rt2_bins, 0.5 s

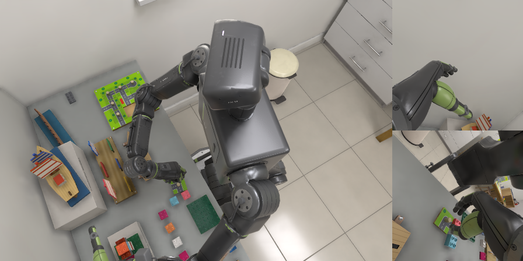R 244 36 71, -7 32 -94, -98 -18 1, 29, tips 14 25 124, 23 69 125, 7 69 125, -10 41 66, -22 39 60. L 486 233 511, 59 -76 -28, -81 -53 -26, 96, tips 15 12 123, 21 -106 124, 4 -106 125, -13 -107 122, -28 -104 102. Base. Camera 217 274 1136, -10 -37 -93, -97 25 0

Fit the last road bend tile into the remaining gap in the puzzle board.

0 122 141 115 127 128 143 177 128 128 128 128 128 128 128 128 128 128 128 128 128 128 128 128 128 128 128 128 128 0 128 128 128 128 128 128 128 128 128 128 128 128 128 128 128 128 128 128
